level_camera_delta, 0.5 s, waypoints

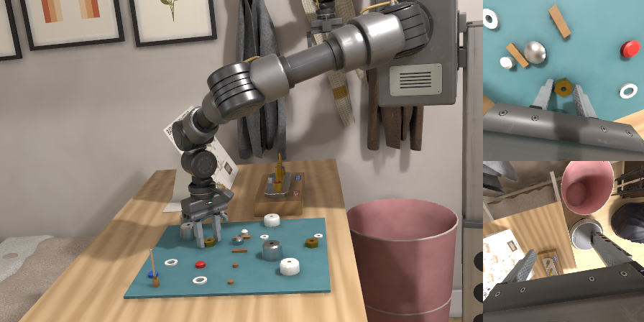R 290 165 1920, 0 100 0, 99 0 -14, 110. L -141 552 1287, 0 100 0, -80 0 -60, 40. Base. Camera 575, -3 26 96, 99 10 0

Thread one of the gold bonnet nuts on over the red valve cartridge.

R500500500 L502480503500500500482 B500500500
